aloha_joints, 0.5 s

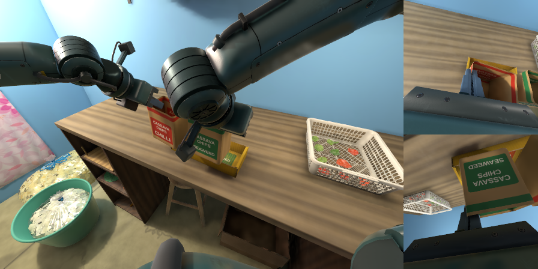R joints 142 17 -115 124 96 -92 -47, 397 -132 208, 55 -46 -69, 64 77 0, 2. L joints 120 37 -108 106 -92 44 35, 539 42 210, 55 -47 -69, -65 -76 0, 2. Torso joints 313. Base. Head -10 38. Camera 114 -15 414, 78 -14 -61, -18 -98 0
[2.094, 0.650, -1.881, 1.851, -1.602, 0.767, 0.616, 0.02, 2.480, 0.302, -2.015, 2.172, 1.670, -1.607, -0.815, 0.02, 0.313, 0.000, 0.000, 0.000, -0.176, 0.662]

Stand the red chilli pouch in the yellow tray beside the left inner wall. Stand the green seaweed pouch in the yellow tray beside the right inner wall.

[2.093, 0.650, -1.881, 1.849, -1.602, 0.767, 0.615, 0.00, 2.479, 0.301, -2.016, 2.171, 1.669, -1.606, -0.817, 0.00, 0.313, -0.008, -0.016, 0.020, -0.177, 0.661]
